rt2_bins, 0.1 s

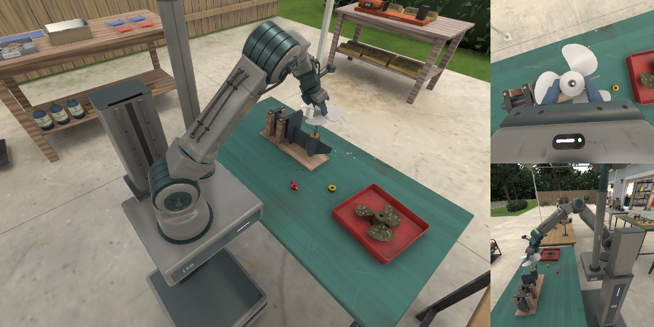R 25 655 1034, 13 49 -86, 97 -25 1, 46. Base. Camera 495 -120 1590, -55 45 -71, 64 76 -1

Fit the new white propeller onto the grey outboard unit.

0 128 128 116 128 128 128 172 128 128 128
